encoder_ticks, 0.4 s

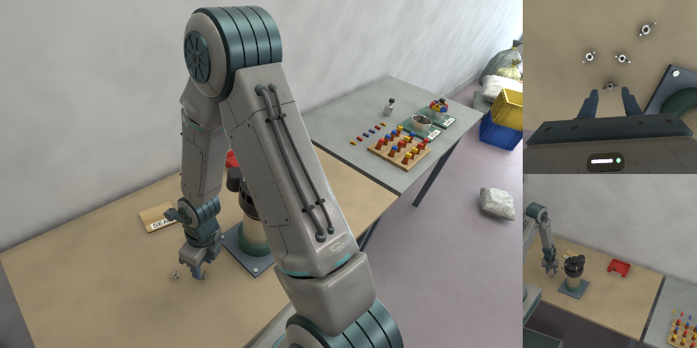R joints 12 40 2 132 -12 8 -15, 412 -63 832, 0 0 -100, 28 -96 0, 41. Torso joints 579. Base. Camera 65 210 1529, 45 -61 -65, -75 -66 10
2187,2502,2076,3553,1913,2141,1879,41,579,0,0,2048

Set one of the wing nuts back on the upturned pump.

2180,2540,2068,3543,1894,2113,1865,41,579,0,0,2048
